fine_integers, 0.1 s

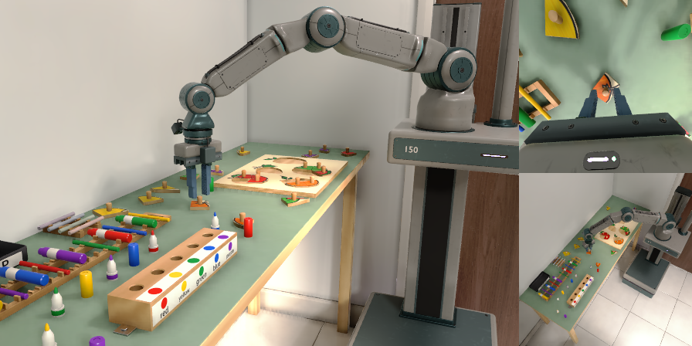R 508 -516 40, 0 0 -100, -94 34 0, 30. Base. Camera 1512 69 369, -89 -38 -24, -39 92 1
50777,-51628,3974,-18005,25725,8,3008,0,0,0

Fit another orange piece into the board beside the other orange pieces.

50781,-51638,2757,-18004,25726,-4,3008,6,-1,4
